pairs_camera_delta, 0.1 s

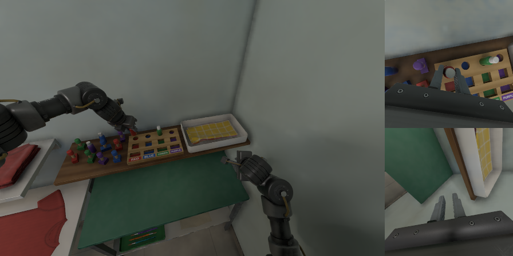R 206 157 670, 4 12 99, 4 -99 12, 18. L -310 5 756, 7 38 92, 99 11 -12, 26. Base. Head 0 41. Camera 1645, 0 -75 -66

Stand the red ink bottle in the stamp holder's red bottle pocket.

R: position x=+0 y=+0 z=+0 | L: position x=+0 y=+14 z=+14 rotation rx=+0.1 ry=+0.0 rz=-0.1 grip=-6 | base forward=+0 left=+0 turn_left=+0.0
